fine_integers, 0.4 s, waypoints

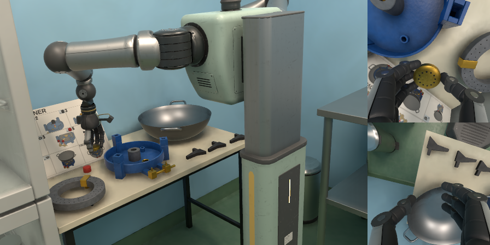R 474 -361 239, 0 0 -100, -34 94 0, 48, tips 0 -33 145, 23 32 146, 0 32 146, -23 32 146. L 560 296 125, 2 1 -100, -66 75 0, 45, tips 0 29 144, 23 -23 146, 0 -34 147, -23 -26 146. Base. Camera -767 910 684, 73 -61 -32, -66 -75 -7
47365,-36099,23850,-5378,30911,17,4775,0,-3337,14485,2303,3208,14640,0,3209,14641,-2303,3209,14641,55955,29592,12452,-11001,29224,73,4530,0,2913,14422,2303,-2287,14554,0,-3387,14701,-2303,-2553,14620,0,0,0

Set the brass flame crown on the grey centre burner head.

47388,-36173,23811,-5379,30910,24,4780,0,-3328,14494,2303,3247,14662,0,3247,14662,-2303,3248,14662,53441,19169,11567,-8075,30131,152,3083,0,480,13607,2303,-1429,14338,0,-1073,14103,-2303,-1267,14297,-4,0,4
